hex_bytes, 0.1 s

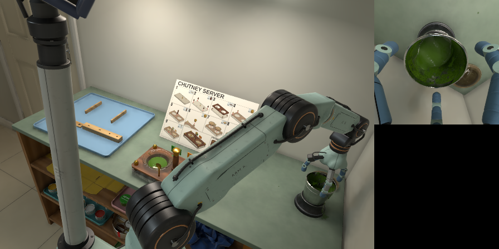R 550 686 699, 0 100 0, 35 0 94, 128, tips 0 -72 147, 62 37 147, -62 36 147. Base. Camera 831, 4 56 83, 100 -7 0

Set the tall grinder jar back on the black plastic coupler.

8137E477480080080018A800800800800800800800800800800800800
